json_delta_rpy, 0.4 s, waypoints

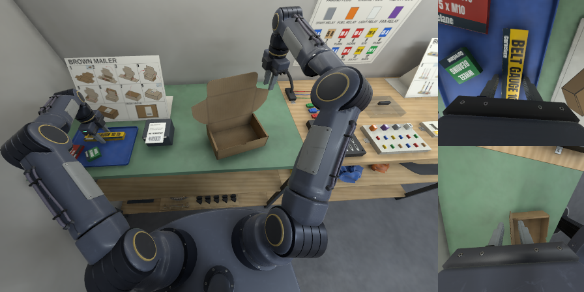R 602 -312 227, -1 0 -100, -99 -17 1, 31. L 607 465 19, 0 0 -100, 99 -11 0, 54. Base. Head -9 56. Camera 44 -11 651, 55 -9 -83, -16 -99 0

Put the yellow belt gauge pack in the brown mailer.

{"right": {"position": {"x": 0.0, "y": 0.1, "z": 0.0}}, "left": {"position": {"x": 0.5, "y": 0.8, "z": -1.9}, "rotation": {"roll": -0.1, "pitch": -0.5, "yaw": 0.0}, "grip": 0.31}, "base": {"forward": 0.0, "left": 0.1, "turn_left": 0.0}, "head": {"pan": -0.1, "tilt": 0.0}}
